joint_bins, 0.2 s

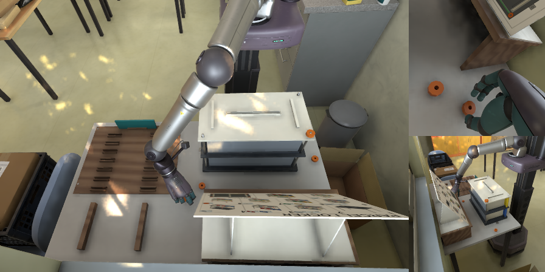R joints 21 101 -35 54 -78 -60 46, 549 -248 34, 0 0 -100, 76 64 0, 32, tips 15 23 124, 24 70 125, 6 70 125, -10 40 66, -21 39 59. Torso joints 926. Base. Camera 890 -114 917, -57 -7 -82, -3 100 -6

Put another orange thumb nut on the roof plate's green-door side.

128 128 128 128 128 128 128 87 128 128 128 128 128 128 128 128 128 128 128 128 128 128 128 128 128 128 128
